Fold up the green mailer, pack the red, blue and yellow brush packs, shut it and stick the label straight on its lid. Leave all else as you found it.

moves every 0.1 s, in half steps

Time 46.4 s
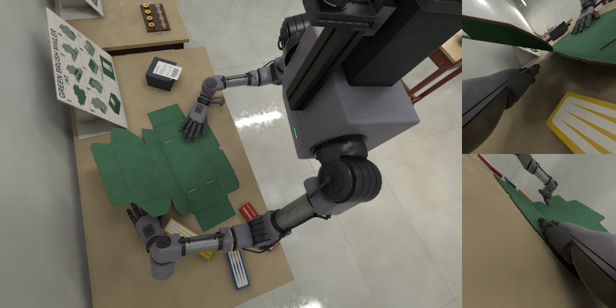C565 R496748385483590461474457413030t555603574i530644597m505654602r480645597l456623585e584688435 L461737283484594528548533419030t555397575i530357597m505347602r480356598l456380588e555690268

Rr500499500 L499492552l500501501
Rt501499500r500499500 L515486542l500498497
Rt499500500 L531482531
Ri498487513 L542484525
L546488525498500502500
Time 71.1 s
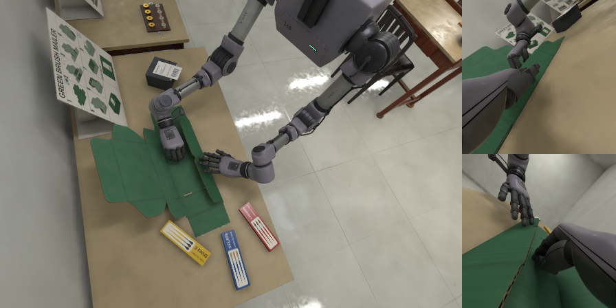C565 R482731346518590460541457420000t514550621i521553626m505552624r489551622l471552609e520681434 L526734336478597507591523467030t556396574i530357597m505347602r479352593l456380588e611695383

L492506488500508498500r500501501
L484506476500514498500r500503504
L481506474502514496500
L484508480502510496500r501504505
L490508490
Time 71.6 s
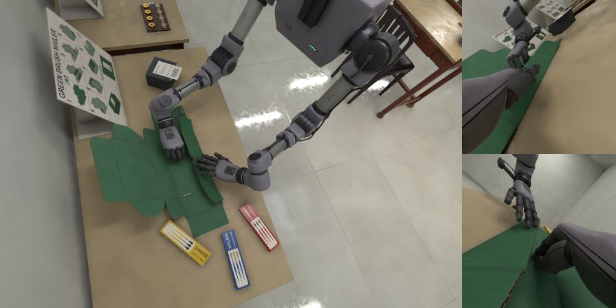C565 R481731345517590460541457420000t514550621i521553626m505552624r489551622l471552609e519681434 L523734331477597509587524457030t556396574i530357597m505347602r480353594l456380588e607693374

L496508498502500494500r500502503l499497496
R510528512 Lr500502503
Ll499497495
L508506504r501504505l500498496
L516500508l500498496
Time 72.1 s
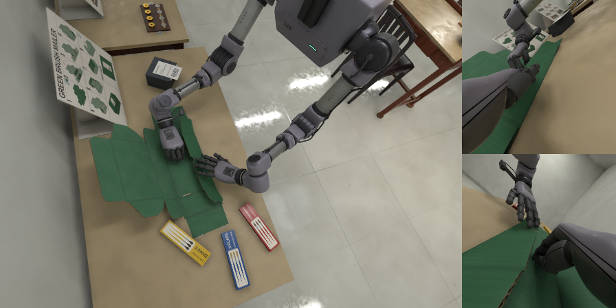C565 R481731345517590460541457420000t514550621i521553626m505552624r489551622l471552609e519681434 L522734331476597509586525456030t556396574i530357597m505347602r480354595l456379587e607693373

L528492515r501505505l500498495
L542486521r501505505l500501500
L550490523l500501500
L554498525
L555508527r500501502l500499500
